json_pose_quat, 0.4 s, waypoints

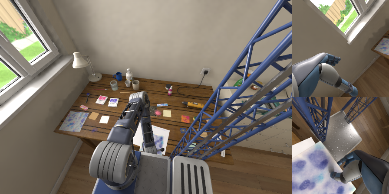R 73 -308 -2, 4 -64 -76, 1 76 -64, 14, tips 13 20 104, 13 57 105, 5 36 62, -9 34 55. L 623 -100 596, 0 0 -100, -100 0 0, 81, tips 13 10 103, 18 -89 104, 3 -89 105, -11 -90 102. Camera 75 -76 964, 11 -63 -77, -99 -17 0
{"right": {"position": [0.073, -0.308, -0.002], "rotation": [0.018, -0.002, 0.939, -0.343], "gripper": 0.014, "thumb": [0.013, 0.020, 0.104], "index": [0.013, 0.057, 0.105], "middle": [0.005, 0.036, 0.062], "ring": [-0.009, 0.034, 0.055]}, "left": {"position": [0.623, -0.100, 0.596], "rotation": [0.000, 0.707, -0.707, -0.001], "gripper": 0.081, "thumb": [0.013, 0.010, 0.103], "index": [0.018, -0.089, 0.104], "middle": [0.003, -0.089, 0.105], "ring": [-0.011, -0.090, 0.102]}}

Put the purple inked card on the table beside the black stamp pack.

{"right": {"position": [0.074, -0.313, 0.004], "gripper": 0.005, "thumb": [0.013, 0.027, 0.104], "index": [0.013, 0.050, 0.105]}, "left": {"rotation": [0.000, 0.707, -0.707, 0.000]}}
